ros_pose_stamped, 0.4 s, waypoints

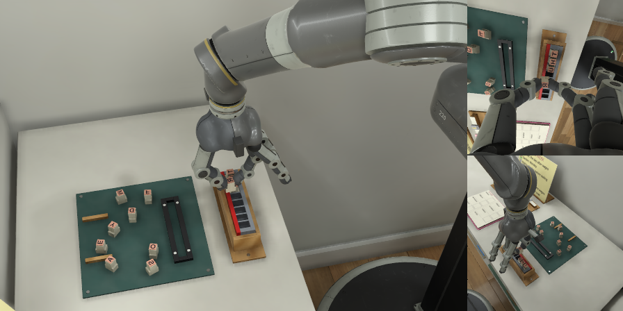R 481 -179 112, -3 0 -100, -100 2 3, 9, tips 0 -18 175, 30 98 175, 0 14 177, -30 99 175. Camera 749 579 1001, -24 -65 -72, -94 33 1
pose: {position: {x: 0.4812, y: -0.1793, z: 0.1115}, orientation: {x: 0.700, y: -0.714, z: -0.011, w: 0.008}}
gripper: {position: 0.0086}
thumb: {thumb_x: 0.0000, thumb_y: -0.0175, thumb_z: 0.1751}
index: {index_x: 0.0303, index_y: 0.0980, index_z: 0.1755}
middle: {middle_x: 0.0000, middle_y: 0.0143, middle_z: 0.1772}
ring: {ring_x: -0.0303, ring_y: 0.0987, ring_z: 0.1750}

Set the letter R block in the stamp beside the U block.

pose: {position: {x: 0.4685, y: -0.1791, z: 0.1015}, orientation: {x: 0.662, y: -0.750, z: -0.012, w: 0.012}}
gripper: {position: 0.0000}
thumb: {thumb_x: 0.0000, thumb_y: -0.0080, thumb_z: 0.1717}
index: {index_x: 0.0303, index_y: 0.0979, index_z: 0.1755}
middle: {middle_x: 0.0000, middle_y: -0.0013, middle_z: 0.1707}
ring: {ring_x: -0.0303, ring_y: 0.0983, ring_z: 0.1752}
